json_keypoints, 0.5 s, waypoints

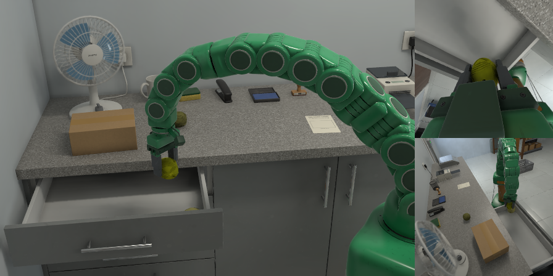R 722 284 945, 2 0 -100, -5 -100 0, 54. Camera -233 1212 1716, 57 -68 -45, -77 -63 -3
{"arm": {"points": [718.9, 284.4, 1065.0, 723.8, 320.9, 944.9, 719.9, 247.1, 945.1]}}

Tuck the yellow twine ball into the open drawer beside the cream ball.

{"arm": {"points": [696.5, 331.0, 958.5, 699.6, 366.2, 838.7, 695.1, 296.8, 838.4]}}
